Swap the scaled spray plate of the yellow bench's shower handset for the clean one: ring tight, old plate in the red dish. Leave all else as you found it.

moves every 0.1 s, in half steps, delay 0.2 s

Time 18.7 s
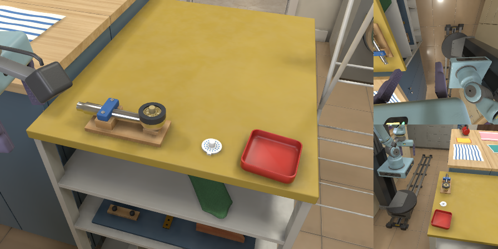C542 R453563314508600498489499401072e395496256

hold
B500495500
B500482500
B500467500
B500457500
B500456499
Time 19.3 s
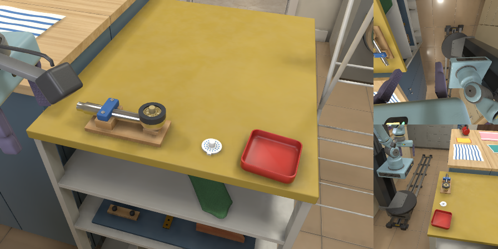C542 R460563313508600498489499401072e402496254

B500464499
B500479500
hold
hold
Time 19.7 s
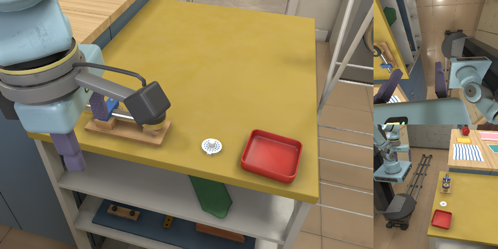C542 R476563308508600498489499401072e417496250

hold
hold
hold
hold
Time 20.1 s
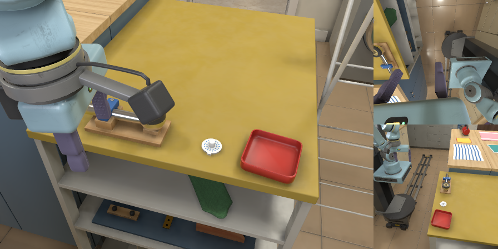C542 R475563308508600498489499401072e417496250

R501504512500510500500
R504508524502524501500
R505514542504540500500
R507520556504556500500
R508524568504564500500
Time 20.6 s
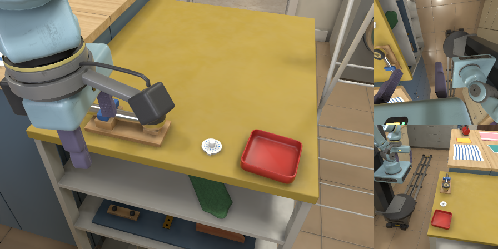C542 R475564312508600498477500403072e419495254

R509524570504568500500
R508524572504572500500
R510526578504576500500e549520550
R509528579505578498500e550522553
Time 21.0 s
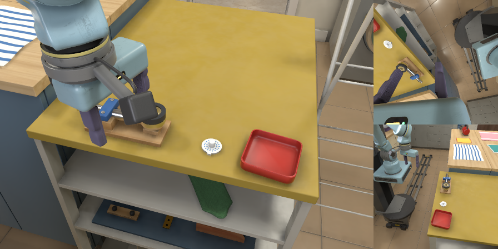C542 R477569326506600498433503425072e427497266

R510528582505582498500e547524560
R511528585504582500500
R511530585504584500500
R510530587504584500500
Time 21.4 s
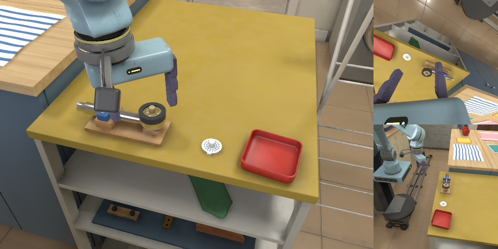C542 R479575344505600498403505477072e438503279

R509530588504586500500
R510532591504590500500e530540576
R511532594503594499500e528546582
R513534599502598501500e522550590
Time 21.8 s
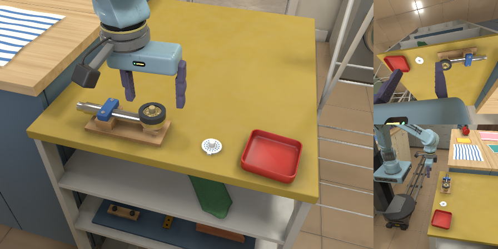C542 R481582363503600499409503540072e445510296

R512534601503598499500e514554593
R511538594503596499500
R511544585502588501500
R508552559502568501500
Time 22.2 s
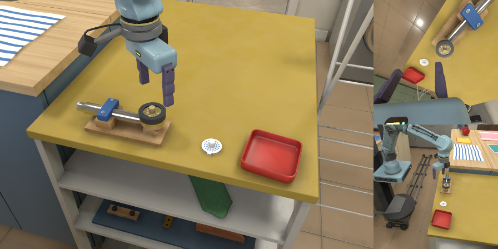C542 R484589385502600499459502591072e448522316

R503558535502548501500
R501548512502530501500
R500538504502516501500
R500520500
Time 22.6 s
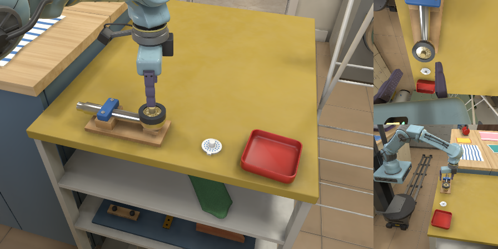C542 R485600396500600499505501600072e449531326

R501506498
R499500497500500500500
R500500500
hold
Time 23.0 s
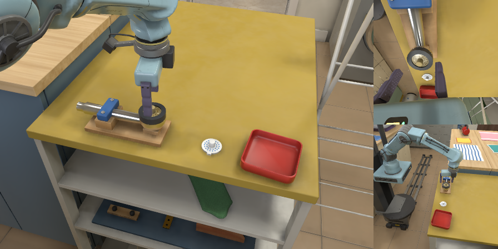C542 R485604396500600500509500600072e450531326

hold
hold
R499516497
R500534496500500500497
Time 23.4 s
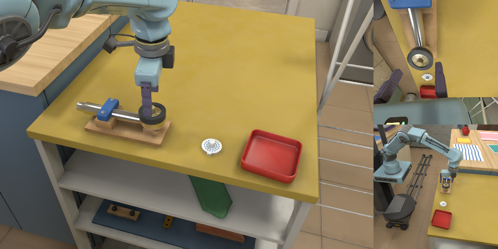C542 R485604396500600500509500600072e450531326

R501540494
R500532491e514508493
R499520493
hold
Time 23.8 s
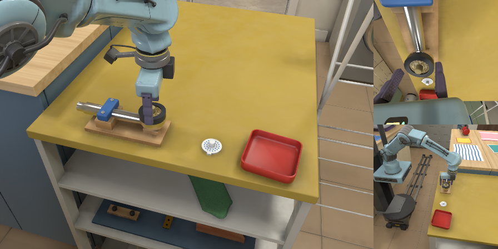C542 R485612395500600500509500600069e452533325

hold
R498500499500500500479
R500500500
hold
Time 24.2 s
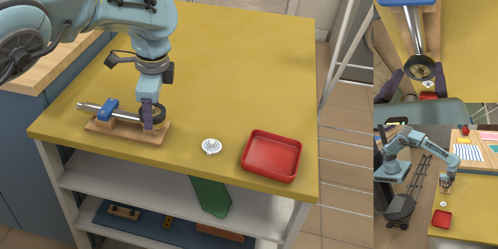C542 R485613394500600500509500600068e453533325

hold
hold
hold
hold
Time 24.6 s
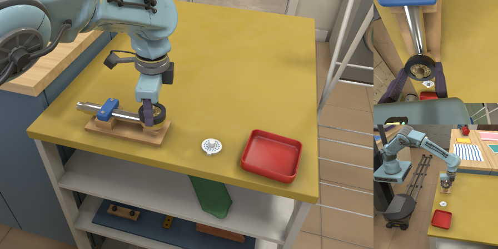C542 R485613394500600500509500600057e453533325

hold
R493500501500468500500
R485500499502434501500
R478500496502406501500
R476500491501392503500e514496476
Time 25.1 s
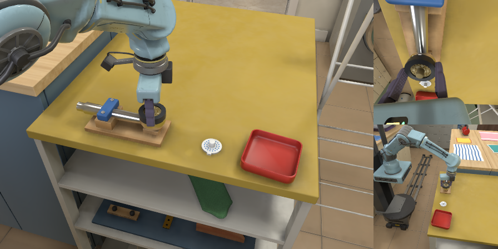C542 R483612394500600500486500599057e453533324

R476500484501386503500e516496470
R480500482501388503500e516496470
R484500477501390503500e517496468
R490500475501392503500e518498466
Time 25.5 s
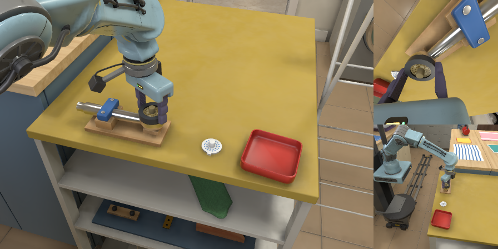C542 R478612391501600500417501556057e455531319

R494500475501396503500e519500469
R499500475498398504500e525508465
R502500477498398504500e527512466
R508500479498400504500e523512471
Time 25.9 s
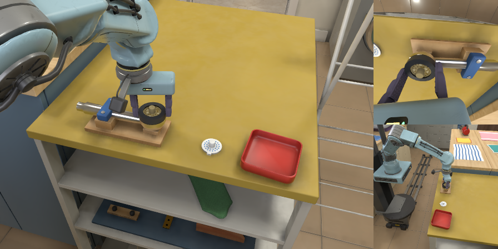C542 R477612385501600500402501480057e460531311

R511500481500402504500e521512474
R512500484498404504500e519514478
R515500487498406504500
R518500491498406504500
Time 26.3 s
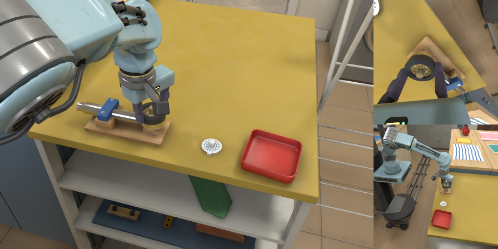C542 R480612381501600501441501419057e464534306

R518500495498410504500
R519500498496410503500
R515500501497416501500e513520500
R514500504496428503500
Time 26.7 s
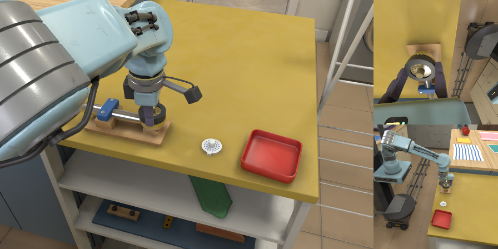C542 R485612380501600501506501400057e467536303

R505500503496456503500
R500500500497484501500
hold
hold
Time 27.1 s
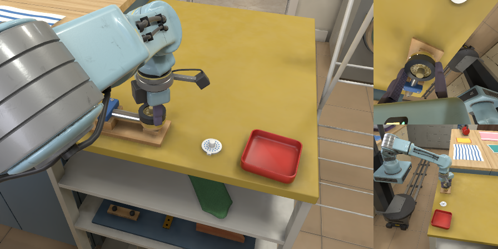C542 R487612380500600501539501408057e469539303

R497500496497500501512
R499498493497504501500
R494498490497532501500
R484500492498564499500
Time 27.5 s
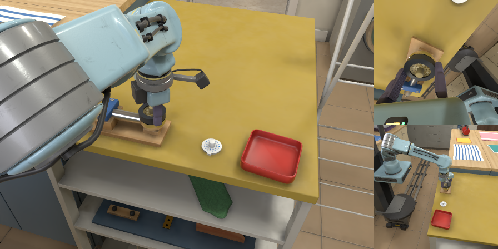C542 R487612380500600501538501408069e469539303

R476502495498584499500e467460513
R471502500500596500500e442440534
R472498507500600500500e426436549
R475496510498600499500e436452547
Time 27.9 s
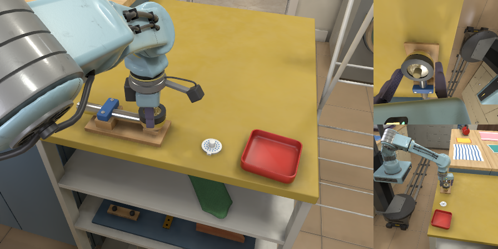C542 R483613379500600500481500402069e461531306

R479498517499600497500e454474536
R482500520501600498500
R484500524500600500500
R489498528498604499500
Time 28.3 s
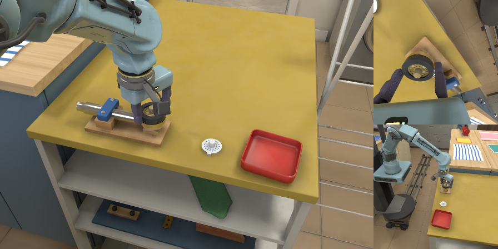C542 R478612382500600500419500442069e451524315

R494500531498606499500
R499502530501608498500
R506502529501608498500
R515500529498612499500
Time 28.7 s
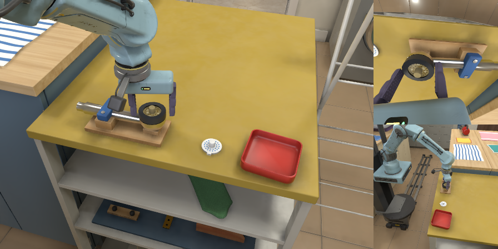C542 R476612388500600500402500518069e444524323

R520500527498616499500e490520535
R526500521500616500500e493520530
R531500515500616500500e491518529
R533500509499616497500e492518527
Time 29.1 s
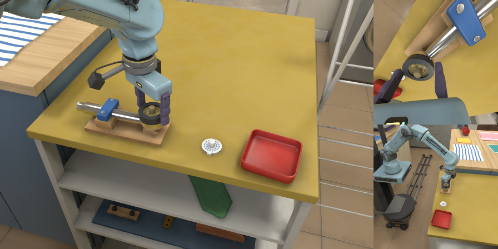C542 R480612394500600500451500587069e441528331

R532500502499618497500
R532502493500618500500
R531500486500616500500
R528500478501618498500
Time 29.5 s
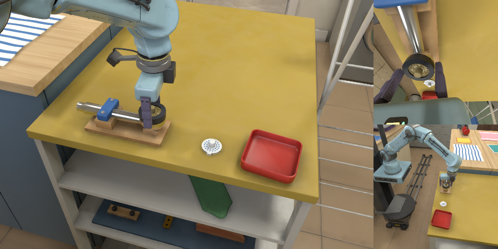C542 R487612395500600500536500593069e439531336

R521500474501616498500
R516498470500616500500
R508500468500616500500
R500500467498618499500
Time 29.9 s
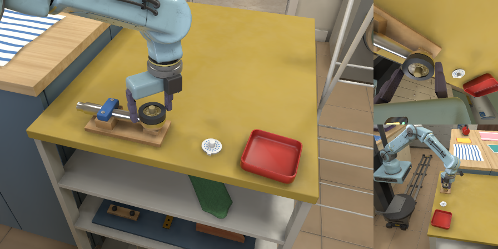C542 R492612389500600500595500531069e436531339

R494498466498618499500e471484506
R489498468501616498500
R482498472501616498496
R477500483500602500500
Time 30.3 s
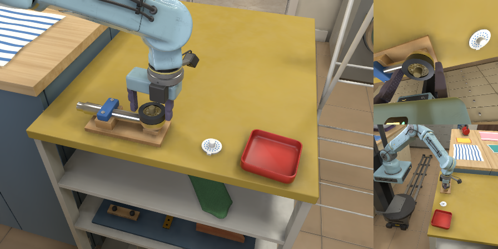C542 R491612382500600500584500445069e430528341

R477500493498582499479e456504528
R484500497498552499500e464510525
hold
R504500497500502500500
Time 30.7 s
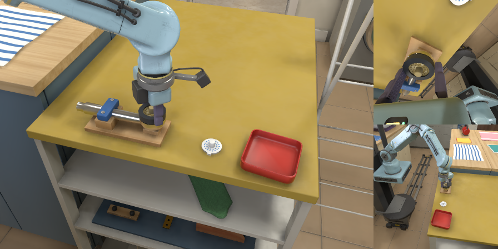C542 R486612380500600500536500407058e421528346

R504500497
R509500500500476500500
R516502503500444500500
R520502509500414500500
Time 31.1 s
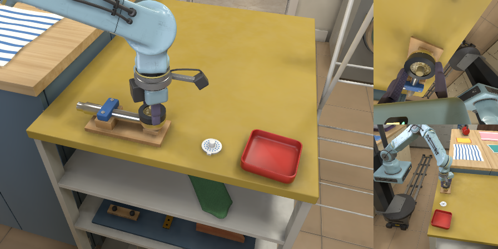C542 R486612381500600500541500409057e421528345

R521502517500394500500
R520502523500382500500
R514502527499380502500
R506502529499382502500
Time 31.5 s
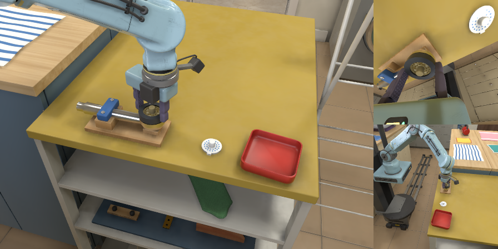C542 R490612384500600500592500460057e429529342

R499502530501380503500
R493502530501378503500
R485502526501378503500
R481504522500382504500
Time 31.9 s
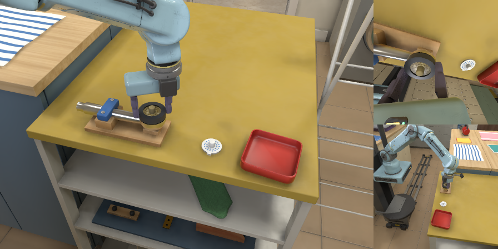C542 R491612390501600500589499546057e434530339

R474504517498382504500
R471504511498380504500e518494480
R469504505498380504500e518490475
R468504498496382503500e516490476
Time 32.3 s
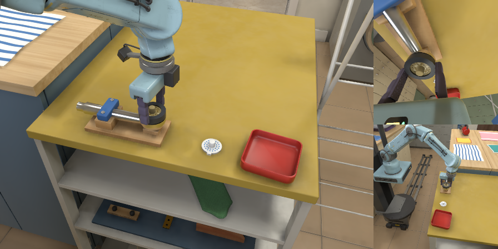C542 R486612394501600501520499598057e438529336

R469504490497382501500
R472504485497382501500
R475504477497380501500
R480504473497382501500
